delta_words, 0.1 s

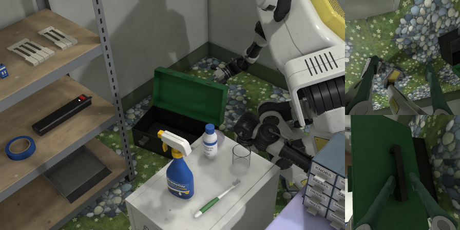R 41 1457 1795, -83 34 -44, 19 92 34, 37. L 200 1322 1173, 4 98 17, -42 -14 90, 124. Camera 1661, -5 67 75, 100 7 0

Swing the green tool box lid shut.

R left 1 away 1 tipaway 0 close 23 L right 0
